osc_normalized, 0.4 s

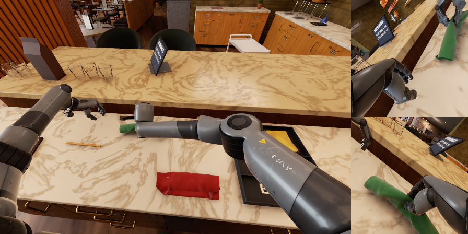R 608 225 76, -1 12 -99, 99 16 1, 0, tips 16 37 124, 24 51 125, 6 51 125, -13 55 120. L 649 501 76, 8 -5 -100, -83 55 -10, 28, tips 17 -25 123, 26 -69 125, 6 -69 125, -15 -69 121. Base. Head 6 46. Camera 131 8 644, 69 7 -72, 10 -100 0

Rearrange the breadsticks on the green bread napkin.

[-0.103, -0.001, -0.110, -0.070, -0.006, -0.021, 1.00, 0.000, 0.000, 0.000, 0.000, 0.000, 0.000, 0.000, 0.000, 0.000, 0.000, 0.000, 0.000, 0.000, 0.000, 0.000, 0.000, 0.000, 0.000, 0.42, 0.000, 0.000, 0.000, 0.000, 0.000, 0.000, 0.000, 0.000, 0.000, 0.000, 0.000, 0.000, 0.000, 0.000, 0.000, 0.000, 0.000]
